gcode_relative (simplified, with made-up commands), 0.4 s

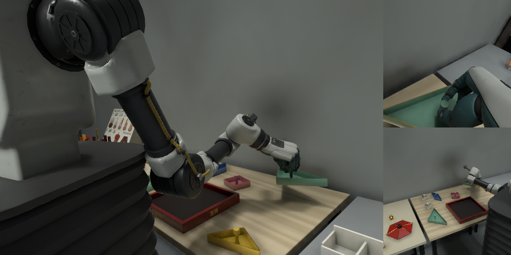R 577 -348 104, 40 -12 -91, 9 -98 17, 3, tips 15 34 124, 16 59 126, 6 44 65, -9 41 58, -21 41 52. Base. Camera -263 -488 408, 85 51 -17, 50 -86 -9

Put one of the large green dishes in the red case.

G91 G1 X0.1 Y-0.7 Z7.5 A0.0 B0.0 C0.0 S0.0
M100 (thumb) 1.0 -0.5 0.1
M100 (middle) 0.1 1.1 -1.9
M100 (ring) -1.0 0.8 -0.4
M100 (little) -0.4 1.2 -1.2
